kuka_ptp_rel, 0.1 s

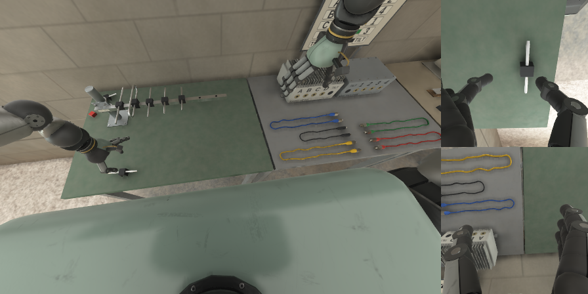R joints -30 131 35 113 -72 30 51, 473 -347 347, 0 0 -100, 0 100 0, 126, tips 0 -75 145, 23 74 147, 0 74 147, -23 74 147. L joints 98 77 -118 118 -69 -8 119, 400 401 105, 3 -2 -100, -99 16 -3, 65, tips 0 42 145, 23 -102 129, 0 -41 146, -23 -98 133. Torso joints 846. Base. Camera 116 -8 701, 43 -6 -90, -14 -99 0

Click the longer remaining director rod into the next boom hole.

R: PTP_REL {A1 -0.06, A2 0.04, A3 -0.01, A4 -0.09, A5 0.03, A6 0.01, A7 -0.05}
L: PTP_REL {A1 -0.67, A2 0.91, A3 -0.27, A4 0.02, A5 0.50, A6 -0.97, A7 1.12}
L: GRIP(65.9)
L: SET_ring({ring_x 0.0, ring_y -1.1, ring_z -2.0})
